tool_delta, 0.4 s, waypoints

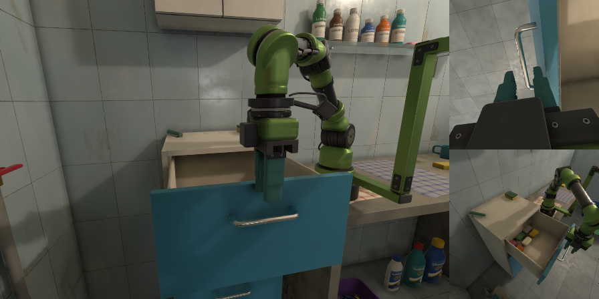R 71 148 336, 0 100 0, -20 0 98, 28. Camera 337, 0 22 97, 100 2 0

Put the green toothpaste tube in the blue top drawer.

R514552436497504509500
